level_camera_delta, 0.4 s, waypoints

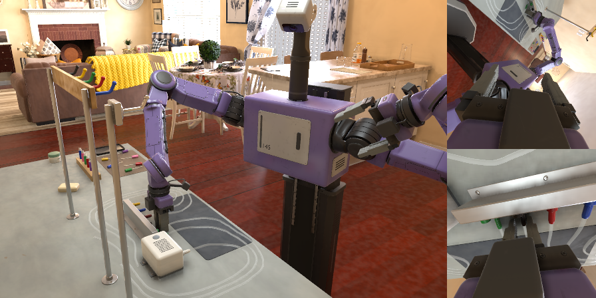R -204 662 1053, 0 100 0, -56 0 83, 24. L 303 271 828, -63 54 56, -59 -80 11, 94. Base. Camera 674, 0 35 94, 100 0 0

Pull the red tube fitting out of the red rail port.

R498474501 L500500500 B500500500
